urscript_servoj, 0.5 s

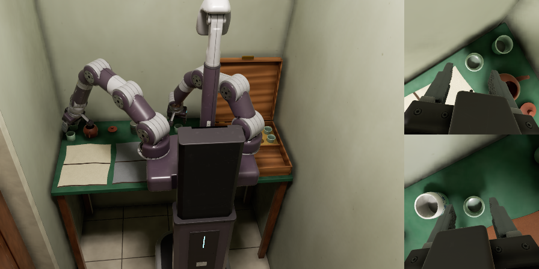R joints -39 35 52 61 -52 25 100, 485 55 85, 41 -10 -91, -25 -97 0, 60. L joints 47 52 12 87 -32 2 33, 434 594 115, 30 35 -89, 75 -67 -1, 63. Torso joints 741. Base. Camera -1055 196 1350, 74 -13 -66, -13 -99 6
servoj([-0.6742, 0.6050, 0.9071, 1.0681, -0.9066, 0.4429, 1.7414]) # right
rq_move(92) # right
servoj([0.8152, 0.8999, 0.2085, 1.5158, -0.5545, 0.0419, 0.5732]) # left
rq_move(84) # left
set_torso([0.741])
set_base([0.000, 0.000, 0.0000])

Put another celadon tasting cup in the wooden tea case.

servoj([-0.6765, 0.6908, 0.9639, 0.9624, -0.9867, 0.4237, 1.8306]) # right
servoj([0.8155, 0.8991, 0.2093, 1.5160, -0.5549, 0.0415, 0.5734]) # left
